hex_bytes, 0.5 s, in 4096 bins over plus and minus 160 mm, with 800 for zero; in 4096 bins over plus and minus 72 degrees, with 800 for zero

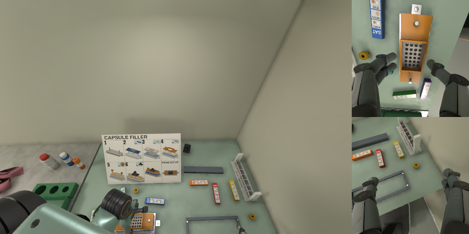R 313 661 72, 22 73 65, 95 0 -32, 126, tips 0 -75 146, 12 74 147, -12 74 147. L -190 738 142, 0 100 2, 6 2 -100, 61, tips 0 42 145, 12 -36 147, -12 -36 147. Base. Camera 823, 0 67 74, 100 0 0

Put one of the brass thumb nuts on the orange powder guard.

8027FA80180080080000080080080080080080080080080077F42982E7ED7FE5F474D8007DE800800800800800800800800800800
